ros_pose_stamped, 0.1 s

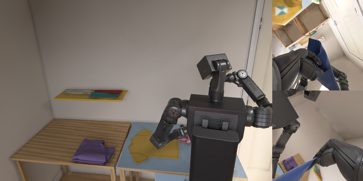R 427 15 1422, -13 69 -71, -40 63 67, 0, tips 8 35 104, 15 39 104, 3 41 106, -11 38 102, -24 40 92. L 439 71 1132, 20 -43 88, 4 90 44, 15, tips 13 -27 103, 20 -54 104, 5 -54 104, -8 -34 55, -18 -33 49. Base. Camera -947 55 1906, 87 33 -36, 34 -94 -5
right_pose: {position: {x: 0.4273, y: 0.0147, z: 1.4215}, orientation: {x: -0.212, y: 0.901, z: 0.377, w: 0.018}}
right_gripper: {position: 0.0000}
right_thumb: {thumb_x: 0.0082, thumb_y: 0.0347, thumb_z: 0.1045}
right_index: {index_x: 0.0149, index_y: 0.0390, index_z: 0.1041}
right_middle: {middle_x: 0.0029, middle_y: 0.0407, middle_z: 0.1062}
right_ring: {ring_x: -0.0108, ring_y: 0.0380, ring_z: 0.1023}
right_little: {little_x: -0.0237, little_y: 0.0403, little_z: 0.0920}
left_pose: {position: {x: 0.4392, y: 0.0712, z: 1.1315}, orientation: {x: 0.224, y: 0.104, z: 0.005, w: 0.969}}
left_gripper: {position: 0.0147}
left_thumb: {thumb_x: 0.0131, thumb_y: -0.0266, thumb_z: 0.1034}
left_index: {index_x: 0.0197, index_y: -0.0536, index_z: 0.1044}
left_middle: {middle_x: 0.0053, middle_y: -0.0540, middle_z: 0.1043}
left_ring: {ring_x: -0.0083, ring_y: -0.0337, ring_z: 0.0547}
left_little: {little_x: -0.0178, little_y: -0.0329, little_z: 0.0494}
base: {forward: 0.0000, left: 0.0000, turn_left: 0.000}

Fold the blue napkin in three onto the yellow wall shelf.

right_pose: {position: {x: 0.4274, y: 0.0145, z: 1.4215}, orientation: {x: -0.213, y: 0.901, z: 0.377, w: 0.018}}
right_thumb: {thumb_x: 0.0142, thumb_y: 0.0517, thumb_z: 0.0974}
right_index: {index_x: 0.0166, index_y: 0.0305, index_z: 0.1004}
right_middle: {middle_x: 0.0038, middle_y: 0.0347, middle_z: 0.1025}
right_little: {little_x: -0.0236, little_y: 0.0402, little_z: 0.0920}
left_pose: {position: {x: 0.4433, y: 0.0695, z: 1.1335}, orientation: {x: 0.236, y: 0.069, z: 0.028, w: 0.969}}
left_gripper: {position: 0.0088}
left_thumb: {thumb_x: 0.0130, thumb_y: -0.0319, thumb_z: 0.1026}
left_index: {index_x: 0.0192, index_y: -0.0500, index_z: 0.1041}
left_middle: {middle_x: 0.0053, middle_y: -0.0513, middle_z: 0.1040}
left_ring: {ring_x: -0.0083, ring_y: -0.0337, ring_z: 0.0536}
left_little: {little_x: -0.0178, little_y: -0.0329, little_z: 0.0481}
base: {forward: 0.0000, left: -0.0001, turn_left: 0.000}
